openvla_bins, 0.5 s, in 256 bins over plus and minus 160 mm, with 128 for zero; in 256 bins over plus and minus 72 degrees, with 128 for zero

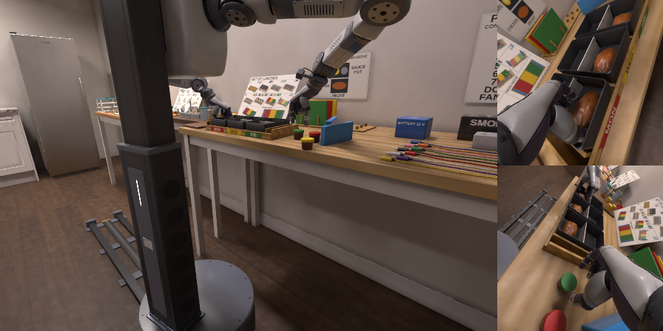R 197 -174 989, 3 95 30, -55 -23 80, 36, tips 15 12 124, 15 81 125, 6 43 74, -10 40 66, -21 39 60. L -125 -208 1274, 3 95 30, -100 6 -7, 36, tips 15 -12 125, 15 -80 125, 6 -45 63, -10 -43 56, -22 -42 51. Base. Camera 1069, -4 -95 -30

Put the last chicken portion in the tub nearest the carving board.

128 128 128 128 128 128 95 128 128 128 128 128 128 128 128 128 128 128 128 128 128 128 128 128 128 128 128 128 104 127 132 128 127 124 128 128 128 128 128 128 128 128 128 128 128 128 128
